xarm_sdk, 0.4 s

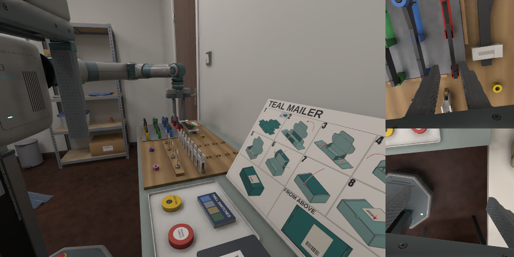R 457 -392 277, 0 0 -100, 0 -100 0, 128. L 587 420 110, -1 0 -100, 97 24 -1, 34. Base. Camera 612 -589 352, 5 96 -29, 100 -6 -3
right.set_servo_cartesian([456.6, -392.1, 277.0, -180.0, 0.1, 0.0])
right.set_gripper_position(850)
left.set_servo_cartesian([587.2, 419.6, 109.8, -179.7, 0.0, 103.8])
left.set_gripper_position(224)
base.move(0.0, 0.0, 0.0)

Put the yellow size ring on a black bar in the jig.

right.set_servo_cartesian([456.7, -392.5, 276.7, -179.9, 0.1, 0.0])
left.set_servo_cartesian([680.1, 368.2, 83.5, -180.2, 0.1, 103.8])
base.move(0.0, -0.1, 0.0)
